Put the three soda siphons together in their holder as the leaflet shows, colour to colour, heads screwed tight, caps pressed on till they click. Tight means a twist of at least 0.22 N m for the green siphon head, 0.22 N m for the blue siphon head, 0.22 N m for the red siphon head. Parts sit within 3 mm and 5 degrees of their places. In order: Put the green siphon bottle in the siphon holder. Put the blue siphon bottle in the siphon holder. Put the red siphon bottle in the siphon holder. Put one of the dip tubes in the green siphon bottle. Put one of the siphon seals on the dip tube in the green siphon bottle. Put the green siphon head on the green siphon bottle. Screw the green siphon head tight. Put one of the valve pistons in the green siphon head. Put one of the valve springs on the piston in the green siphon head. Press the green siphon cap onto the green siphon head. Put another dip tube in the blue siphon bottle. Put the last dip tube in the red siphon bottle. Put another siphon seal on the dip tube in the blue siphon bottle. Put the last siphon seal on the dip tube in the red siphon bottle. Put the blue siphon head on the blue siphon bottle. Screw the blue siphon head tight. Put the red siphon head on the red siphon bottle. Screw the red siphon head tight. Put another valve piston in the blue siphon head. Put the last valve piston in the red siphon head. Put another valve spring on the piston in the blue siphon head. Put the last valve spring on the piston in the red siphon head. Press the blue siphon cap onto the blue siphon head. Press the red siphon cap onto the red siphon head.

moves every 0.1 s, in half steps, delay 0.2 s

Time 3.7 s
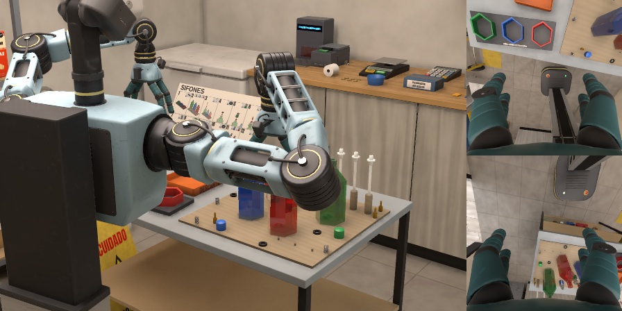C519 R520625590500600500412500547111t519434631i519566631m481566631r481434631e533605523 L437622707500600500588500453112t519566631i519434631m481434631r481566631e365579682

R497444499e504448505 L499444498e503448501
R497444499e501444502 L499444498e503444501
R497442499e500440500 L497442499e500442500
R497442499e501440502 L497442497e500442500
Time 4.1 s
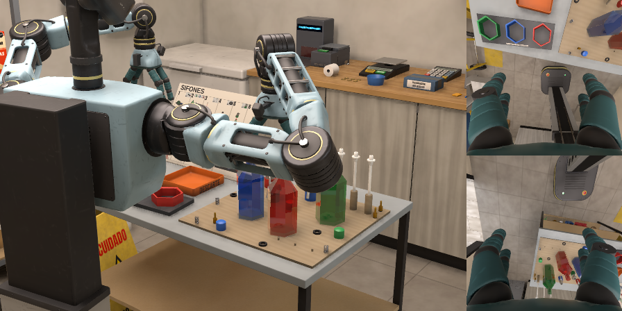C519 R520615590500600500412500547111t519434631i519566631m481566631r481434631e533596524 L437612707500600500588500453112t519566631i519434631m481434631r481566631e365570682

R497442499e500442500 L497444497e500444500
R497444499e501444502 L497444499e500446500
R497442499e501444502 L497442499e502446499
R497448499e501448502 L497448499e502448499
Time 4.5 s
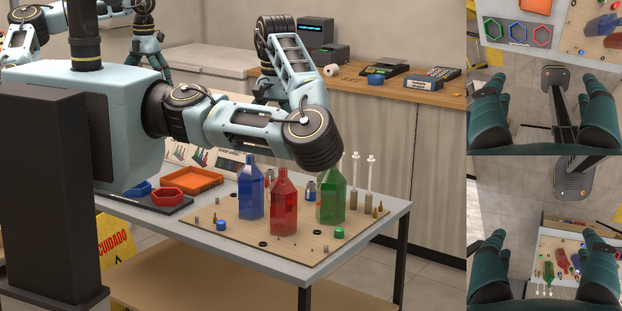C519 R520605590500600500412500547111t519434631i519566631m481566631r481434631e533587524 L437603707500600500588500453112t519566631i519434631m481434631r481566631e365560682

R497448499e501450502 L497448499e502450499
R497452499e500452500 L497452499e501452502
R497448499e501448502 L497448499e501448502
R497448499e499444498 L497450499e501446502
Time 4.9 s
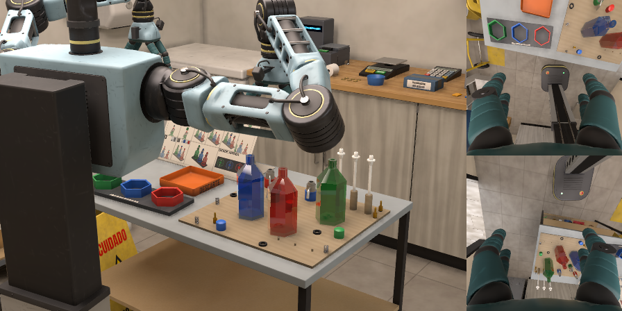C519 R520598590500600500412500547111t519434631i519566631m481566631r481434631e533580524 L437595707500600500588500453112t519566631i519434631m481434631r481566631e365554682

R497454497e496446495 L497456499e499448503
R497468497e496460495 L497468497e498462501
hold
hold
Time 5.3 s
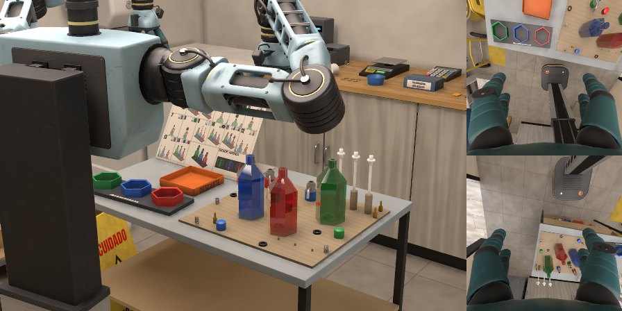C519 R521590590500600500412500547111t519434631i519566631m481566631r481434631e533571523 L437587707500600500588500453112t519566631i519434631m481434631r481566631e365545682

hold
L498498501
hold
hold
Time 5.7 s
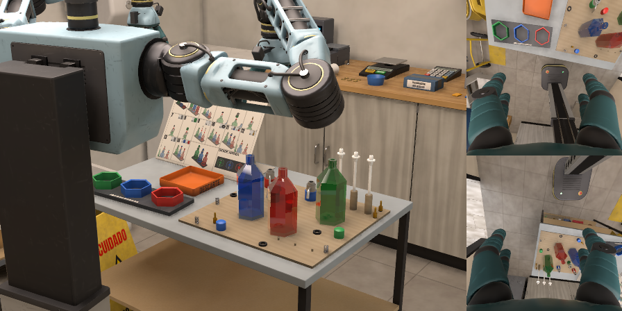C519 R521589590500600500412500547111t519434631i519566631m481566631r481434631e532569523 L437586707500600500588500453112t519566631i519434631m481434631r481566631e365542682

hold
B501500496
B504498488
B508497476
B511495464
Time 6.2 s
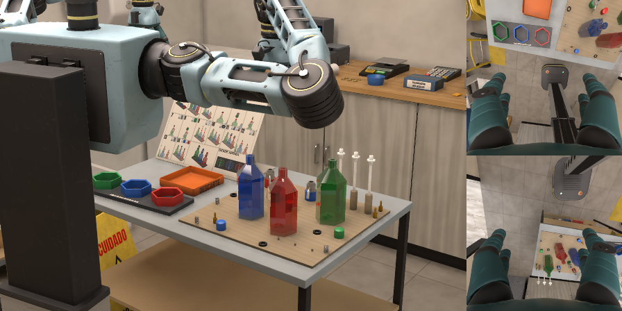C519 R521589588500600500412500548111t519434631i519566631m481566631r481434631e532569522 L439586707500600500588500452112t519566631i519434631m481434631r481566631e367542683

B515493453
B518491444
B521490436
B522489429
